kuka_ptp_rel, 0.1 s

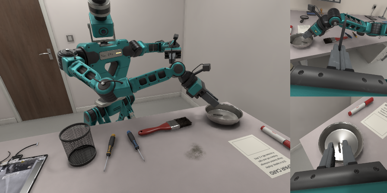R joints 68 -1 -60 61 -147 59 29, 667 85 78, 68 34 -65, 45 -89 0, 22. L joints 142 96 -138 133 -47 29 -46, 389 185 211, 48 -84 -26, -87 -50 0, 5. Torso joints 141. Camera 846 -504 369, -64 65 -41, 73 68 -7

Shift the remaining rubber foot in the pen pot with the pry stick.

R: PTP_REL {A1 1.60, A2 2.08, A3 0.65, A4 3.03, A5 4.07, A6 3.43, A7 -3.89}
L: PTP_REL {A1 0.01, A2 0.06, A3 -0.02, A4 -0.04, A5 0.07, A6 0.06, A7 -0.10}
L: GRIP(5.1)
